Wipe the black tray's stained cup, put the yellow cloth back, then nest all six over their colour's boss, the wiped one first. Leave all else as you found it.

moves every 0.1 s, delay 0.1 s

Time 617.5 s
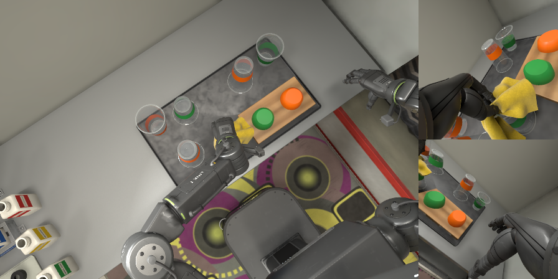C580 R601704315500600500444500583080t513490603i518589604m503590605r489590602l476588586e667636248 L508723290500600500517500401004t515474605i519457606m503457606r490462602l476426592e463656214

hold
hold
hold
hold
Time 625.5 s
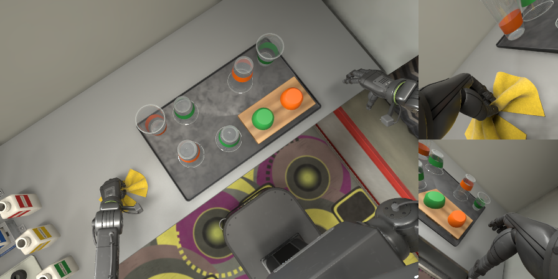C580 R601704315499600500444500583080t513490603i518589604m503590605r489590602l476588586e667636248 L419751249500600500536500407004t514474605i519457606m503457606r490462602l476426592e443677161

R494504508496499511500e516535511
R489506510495497514500e517546517
R480508511494494517500e514556524
R468509511493490519500e507563533
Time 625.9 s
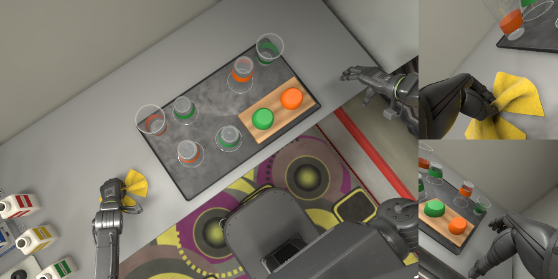C580 R597705318485599495442496582080t513490603i518589604m503590605r489590602l476588586e672647252 L419750249500600500536500407004t514474605i519457606m503457606r490462602l476426592e443677161

R454508509493486519500e496567543
R438503506493480518500e482563553
R423496500495474516500
R412488492498469514500
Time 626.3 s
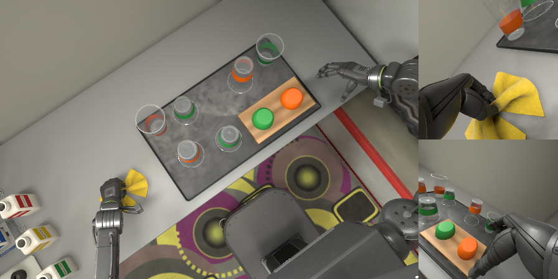C580 R580707321466592481430488570080t513490603i518589604m503590605r489590602l476588586e672669265 L419750249500600500536500407004t514474605i519457606m503457606r490462602l476426592e443676161

R406479482501465511500e437532565
R405470472505463506500
R407463464510462502500
R415460458515463498500
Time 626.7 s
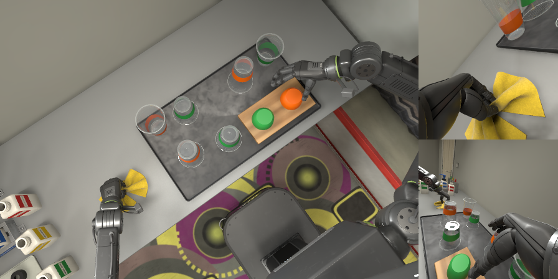C580 R547699315467589467408479534080t513490603i518589604m503590605r489590602l476588586e652683288 L419751249500600500536500407004t514474605i519457606m503457606r490462602l476426592e443677161

R426460455518465496500e424432526 Le499500501
R438462456520469494500e436411511
R451464460521473492500e443405498
R461466466521478492500e446423490
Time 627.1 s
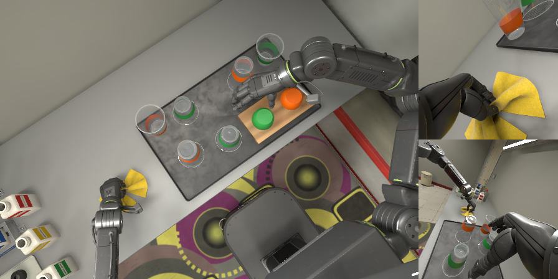C580 R522686300485596476402482489080t513490603i518589604m503590605r489590602l476588586e624671301 L419751249500600500536500407004t514474605i519457606m503457606r490462602l476426592e443676161

R472475472518483492500e456445486
R480481479515488494500e466458485
R487487485512492495500e476470487
R493492491508495498500e485482491
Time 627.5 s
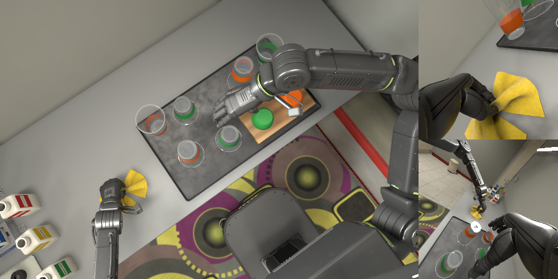C580 R512677292498600495406497467080t513490603i518589604m503590605r489590602l476588586e608648297 L419751249500600500536500407004t514474605i519457606m503457606r490462602l476426592e443676161

R498496495
R501499499501499500500
hold
R501501500
